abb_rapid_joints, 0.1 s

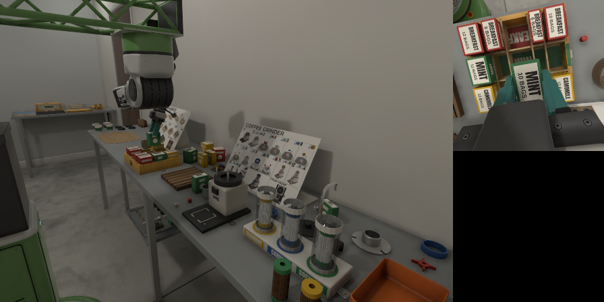R joints -91 81 80 50 -62 -107 -135, 541 571 171, -36 0 -93, 0 100 0, 41. Torso joints 441. Base. Camera 45 -737 483, 59 75 -30, 79 -62 1
MoveAbsJ [-91.0,81.5,80.1,49.6,-62.4,-107.4,-135.3], vmax, fine, tool0;
g_MoveTo 41.2;
Set_torso [441.5];
Set_base [0.0,0.0,0.0];

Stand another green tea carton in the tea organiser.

g_MoveTo 38.3;
Set_base [-13.4,30.6,0.0];
